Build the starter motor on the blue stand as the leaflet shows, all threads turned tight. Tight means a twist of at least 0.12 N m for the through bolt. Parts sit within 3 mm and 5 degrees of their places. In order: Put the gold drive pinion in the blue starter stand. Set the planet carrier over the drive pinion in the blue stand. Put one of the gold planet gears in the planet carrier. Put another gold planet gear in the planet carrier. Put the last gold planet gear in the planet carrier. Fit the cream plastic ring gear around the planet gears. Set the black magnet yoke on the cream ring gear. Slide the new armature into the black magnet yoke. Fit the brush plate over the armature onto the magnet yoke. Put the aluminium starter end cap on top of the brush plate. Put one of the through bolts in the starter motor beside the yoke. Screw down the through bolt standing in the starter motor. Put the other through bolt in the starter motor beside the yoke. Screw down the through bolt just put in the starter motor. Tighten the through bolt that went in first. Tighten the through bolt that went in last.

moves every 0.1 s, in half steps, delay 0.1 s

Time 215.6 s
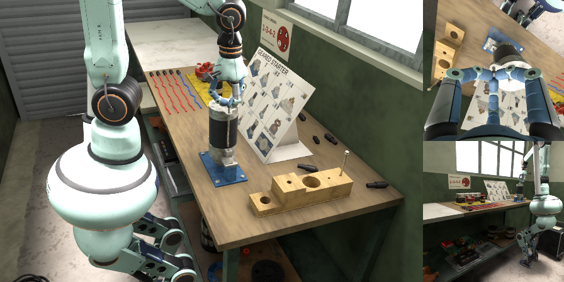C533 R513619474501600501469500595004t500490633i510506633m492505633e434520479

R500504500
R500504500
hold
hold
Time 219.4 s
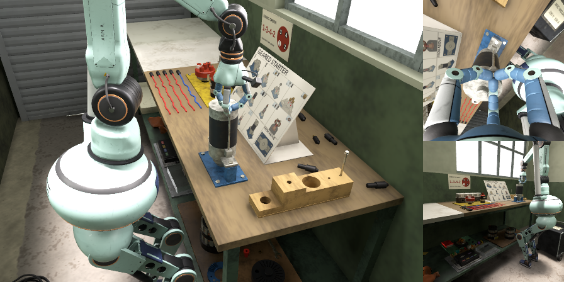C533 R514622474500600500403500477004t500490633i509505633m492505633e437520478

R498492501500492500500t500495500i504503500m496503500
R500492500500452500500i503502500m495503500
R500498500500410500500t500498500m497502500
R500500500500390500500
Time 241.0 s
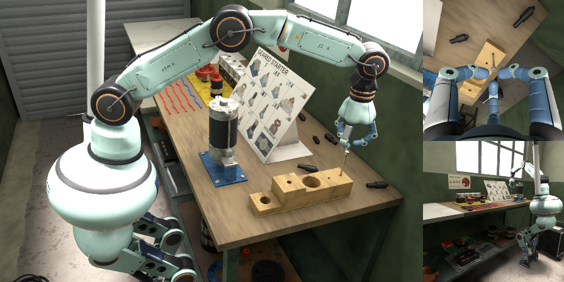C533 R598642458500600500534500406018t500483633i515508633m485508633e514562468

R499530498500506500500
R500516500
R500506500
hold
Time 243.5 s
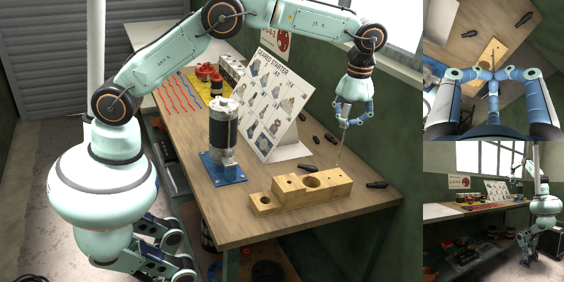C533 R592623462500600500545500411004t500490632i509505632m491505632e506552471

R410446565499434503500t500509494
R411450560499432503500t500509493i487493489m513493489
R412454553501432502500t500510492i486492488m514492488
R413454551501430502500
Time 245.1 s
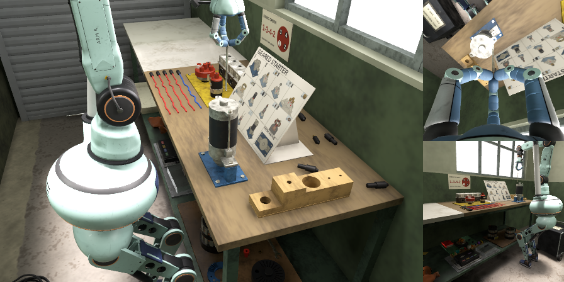C533 R509583497503600500569498572004t500490632i509505632m491505633e425521470

R492522501501498502500
R500514500t500516486i478488478m522488478
hold
hold
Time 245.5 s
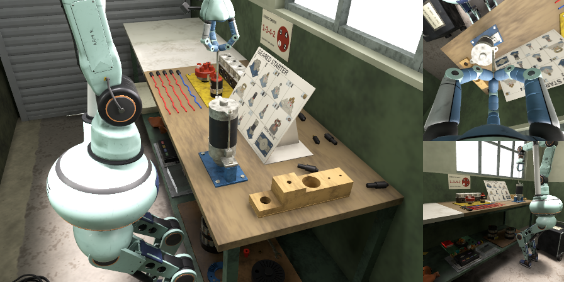C533 R505586497502600501566498575004t500490632i509505632m491505632e422521468

R500500500
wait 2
R501500502
R502502504
R503504507
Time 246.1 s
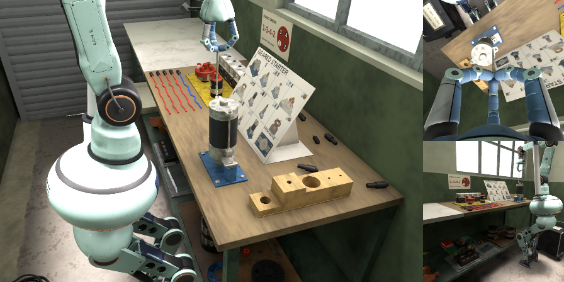C533 R504587497502600501566498575004t500490632i509505632m491505632e422521468

R503504507498500501500
R503504507
R503504507
R503504507
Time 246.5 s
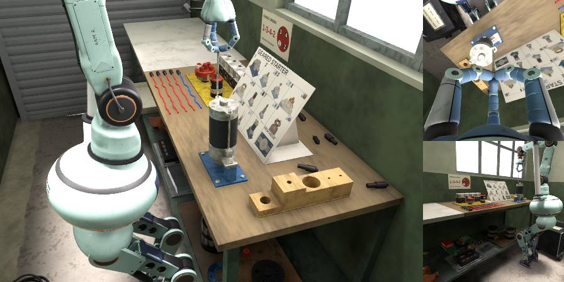C533 R505587499502600500566499575004t500490632i509505632m491505632e424521467

R502506506
R502508504
R500508500
R500508500
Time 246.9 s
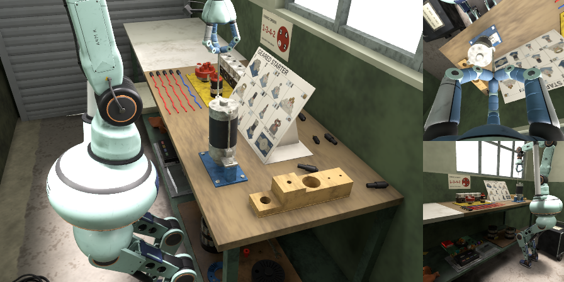C533 R506589500502600500566499575004t500490632i509505632m491505632e425521467

hold
R500502500
hold
hold
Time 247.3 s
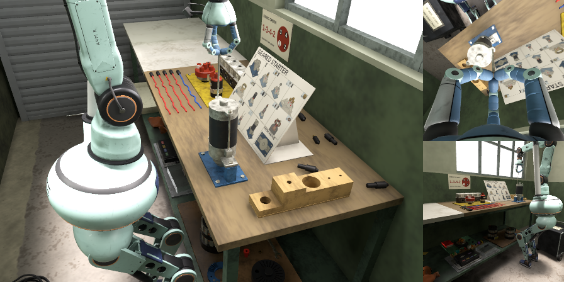C533 R506590500502600500566499575004t500490632i509505632m491505632e425521467

R500516500
R500534500
R500550500
R499562498499500498500
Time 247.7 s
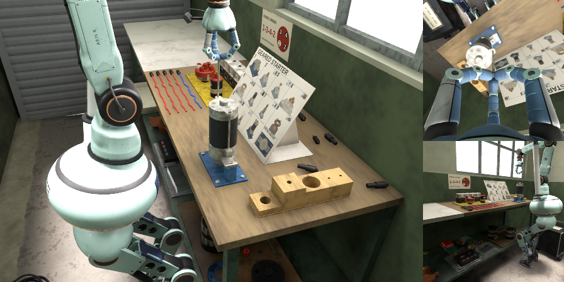C533 R506595500502600500566499575004t500490632i509505632m491505632e425521468

R499568498
R498570501
R498566501
R498560501
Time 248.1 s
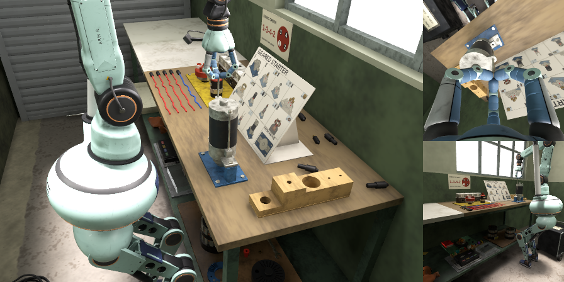C533 R506610500502600500566499575004t500490632i509505632m491505632e428521469

R499548498
R499530498
R500516500
R500508500
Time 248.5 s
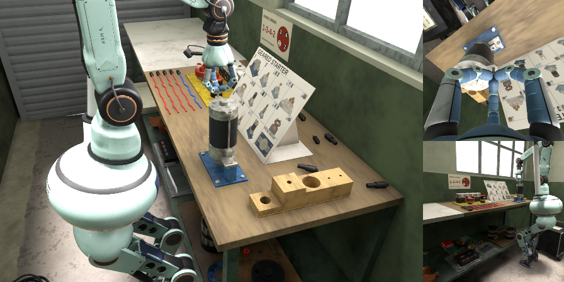C533 R505619500502600500567499575004t500490632i509505632m491505632e431520470

R500504500
R500502500
hold
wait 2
R500506500
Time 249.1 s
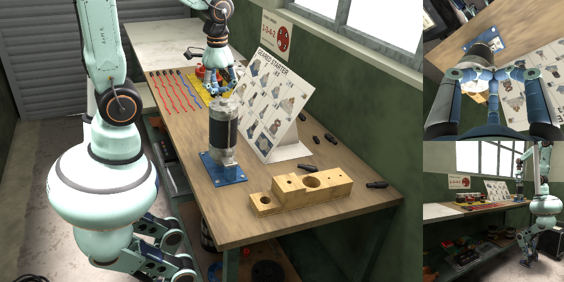C533 R506620500502600500566499575004t500490632i509505632m491505632e432520470

R500510500501500502500
R500512500
R500510500
Rt500518485i480488479
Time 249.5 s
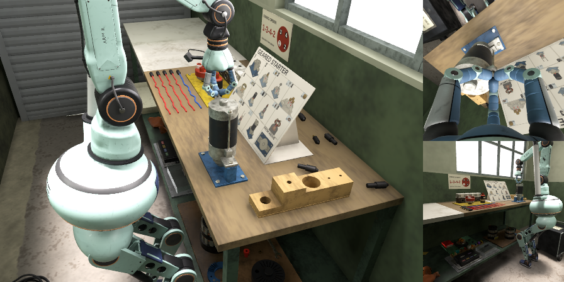C533 R505622500502600500567499575004t500489633i508505632m491505632e433520471

R501504502
hold
hold
R501502502501546502500
R498502501502590504500
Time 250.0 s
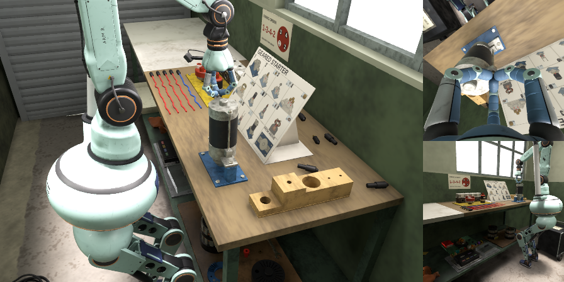C533 R505622500502600500570499572004t500489633i508505632m491505632e433520471

R498502501501606502500
R498502501501610502500
R498502501500612500500
R499502503500612500500
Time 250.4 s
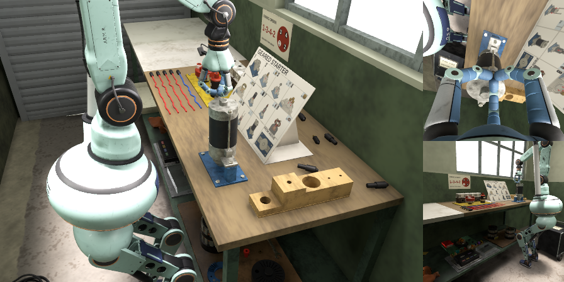C533 R505622500500600500600500500004t500490633i508505632m491506632e434520471

R499502503500610500500
R499502503500610500500
R499502503502610499500
R499502503502610499500i480486479m521486478
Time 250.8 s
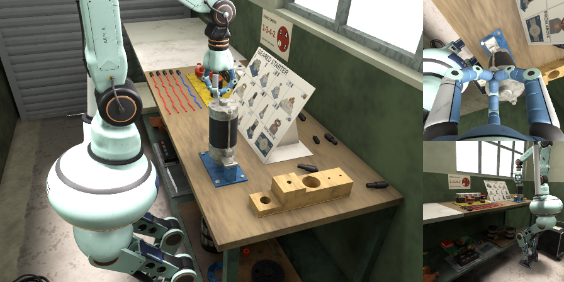C533 R505622500500600500568500426004t500490633i508505632m491506632e434520471

R499502503500610500500
R499502503500610500500
R499502503500610500500
R499502503500610500500
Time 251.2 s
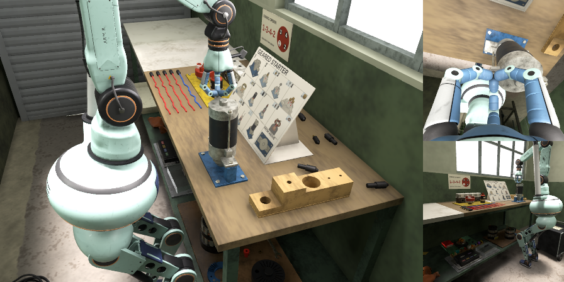C533 R505622499500600500492500400004t500490633i509505632m492506632e434520471

R499502503500608500500
R499502503500604500500t500513489i484489485m516489484
R499500503500566500500t500505497i494496496m506496496
R500498504t500499500i501500500m499500500
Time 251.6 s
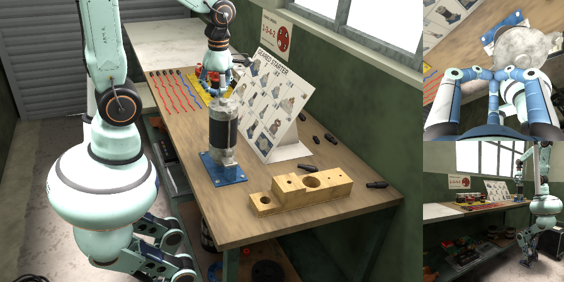C533 R505622499500600500426500433004t500490633i509505632m492505632e434520471

R502494504t500497500i503502500m497502500
R501492502499492498500t500495500i503502500m496502500
R500494500500452500500t500496500
R499498498500410500500i502501500m498501500
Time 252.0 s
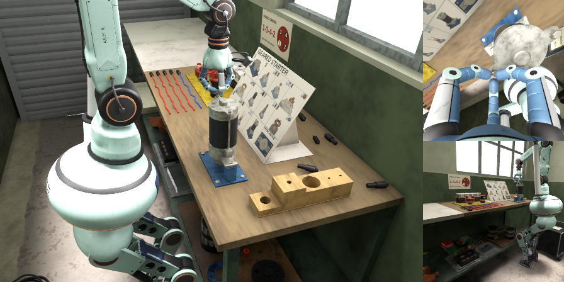C533 R505621500500600500428500430010t500486633i511507632m489507632e433520471

R500500500500390500500
R500500500498384501500m499500500
R500500500498384501500
R500500500500386500500
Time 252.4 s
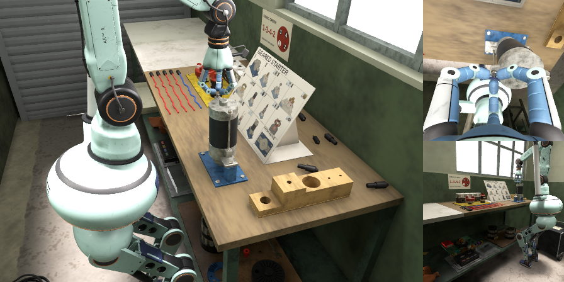C533 R505621500500600500501500400013t500485632i512507632m488507632e433520471

R500500500500382500500
R500500500500384500500
R500502500500384500500
R500500500500384500500
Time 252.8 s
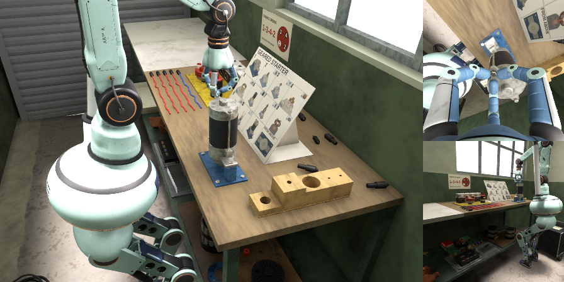C533 R505621500500600500570500429013t500485632i513507632m487507632e433520471

R500500500498386501500
R500500500498384501500
R500500500500384500500
R500500500501384502500
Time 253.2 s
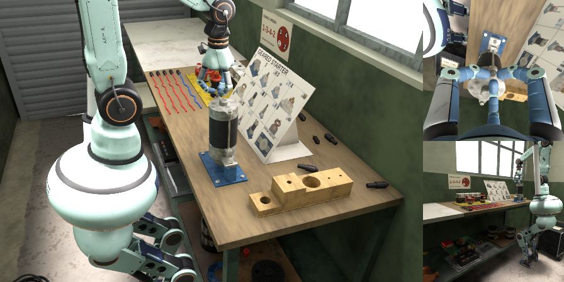C533 R505621500500600500600500509013t500485632i513507632m487507632e433520471

R500500500498384501500
R500500500500386500500
R500500500500384500500
R500500500500386500500
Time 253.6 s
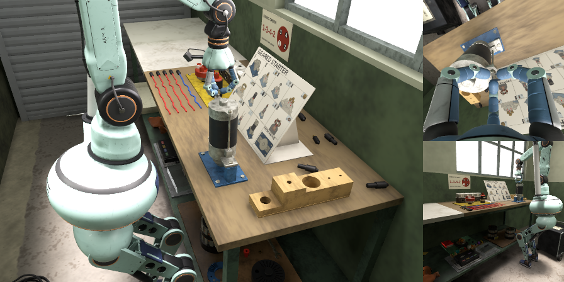C533 R505621500500600500549500587013t500485632i513507632m487507632e433520471

R500500500498384501500
R500500500498386501500
R500500500500386500500
R500502500500384500500
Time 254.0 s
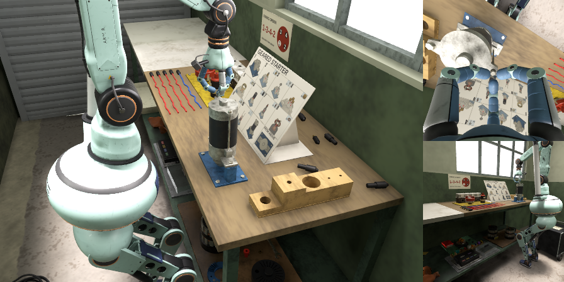C533 R505621500500600500464500593013t500485632i513507632m487507632e433520471

R500504500500384500500
R500508500500394500500t500505500i496497500m504498500
R500508500500432500500
R500504500t500505500m504497500
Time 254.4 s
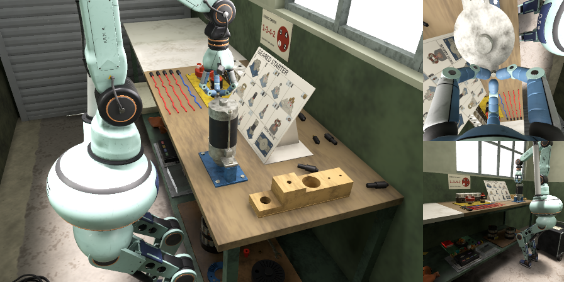C533 R505622500500600500410500544012t500486632i512507632m488507633e434520471

Rt500505500i496498500m504497500
R500502500500500500500t500499500i500500499m504497500
Rm504498500
Rt500504497i494497496m505497496
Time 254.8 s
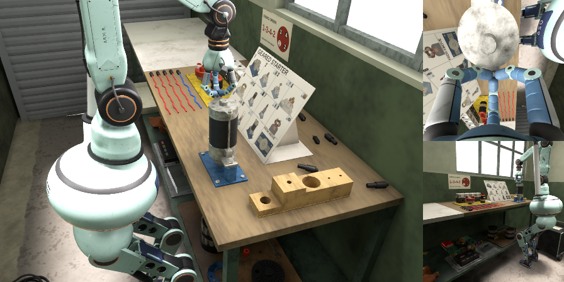C533 R505622500500600500406500535005t500489633i510506633m492504633e434520471

R499502498500508500500
R498502496500550500500
R498502496500594500500t500505497i493496496m506497495
R498502496500612500500t500506496i493495495m507497494
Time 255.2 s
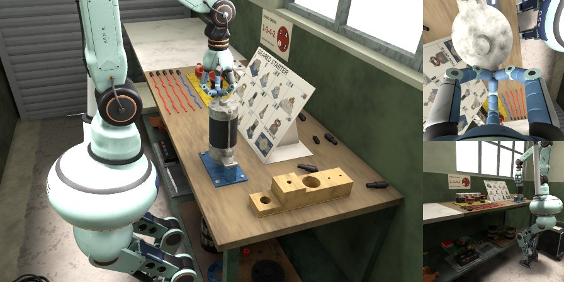C533 R505622500500600500418500557004t500489633i509506633m492504633e434520471

R499502498500618500500m508496494
R499502498500616500500t500507496i493494494m509496493
R499502498500616500500i492494494m510495493
R497502499500616500500t500508495i491493493m511495492
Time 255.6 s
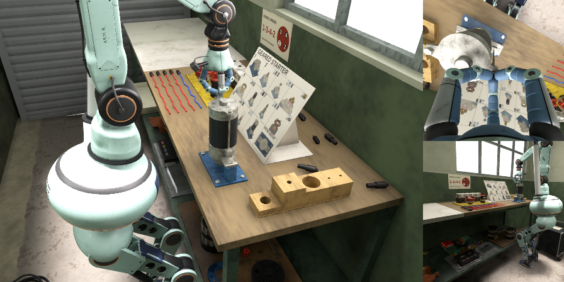C533 R505622500500600500480500598004t500490633i509506633m491504633e434520471

R497502499500618500500i490493492m512494491
R497502499500616500500
R497502499500618500500t500509494i489492491m513493490
R498502501502616499500i488491490m514493489
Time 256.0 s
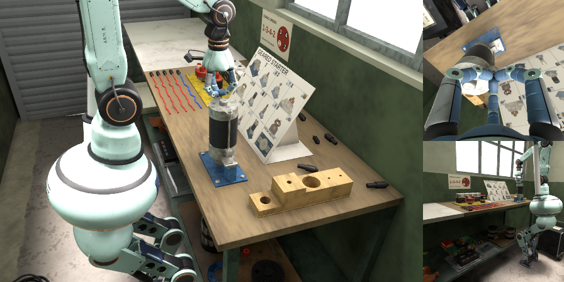C533 R505622499500600499570500571004t500490633i509506633m491505633e434520471

R498502501502618499500
R498502501500616500500t500510493i487490489m515492488
R498502501500618500500t500511492i486490488m516492487
R498502501500618500500
